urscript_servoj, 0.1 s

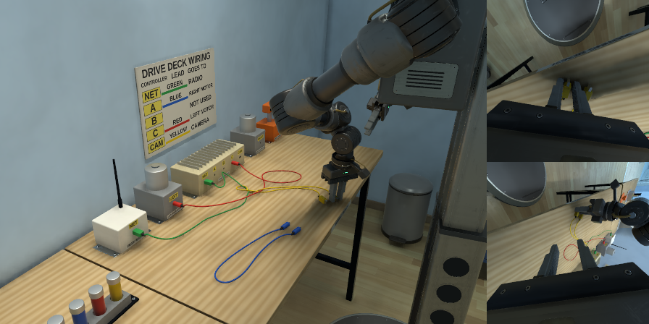R joints 23 91 -109 131 14 2 94, 172 -324 176, 29 66 -69, 0 72 70, 36. L joints 50 -16 -117 86 -69 -42 149, 231 -86 17, 7 -7 -100, 70 72 0, 19. Torso joints 933. Base. Camera 92 1101 681, 33 -84 -42, -93 -36 0
servoj([0.4100, 1.5816, -1.8980, 2.2918, 0.2357, 0.0415, 1.6397]) # right
rq_move(172) # right
servoj([0.8800, -0.2733, -2.0394, 1.5020, -1.2072, -0.7284, 2.5950]) # left
rq_move(211) # left
set_torso([0.933])
set_base([0.000, 0.000, 0.0000])

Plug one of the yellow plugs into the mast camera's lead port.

rq_move(255) # left
set_base([0.000, 0.000, 0.0003])
